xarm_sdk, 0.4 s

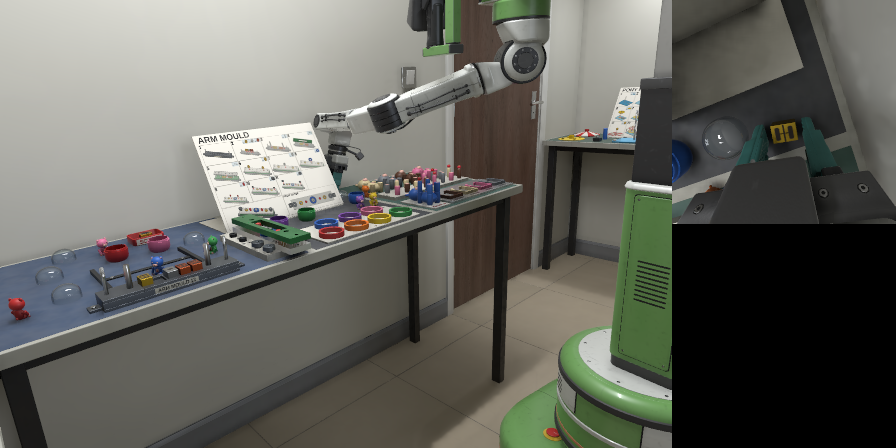R 905 258 826, 2 26 -96, 100 -8 0, 43. Base. Camera -521 1139 1171, 82 -51 -27, -54 -84 -7
arm.set_servo_cartesian([905.2, 257.8, 825.8, -179.9, -15.2, 85.6])
arm.set_gripper_position(391)
base.move(0.0, 0.0, 0.0)

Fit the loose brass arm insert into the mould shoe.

arm.set_servo_cartesian([904.6, 258.4, 826.1, -179.9, -15.5, 85.6])
arm.set_gripper_position(29)
base.move(0.0, -0.1, 0.0)
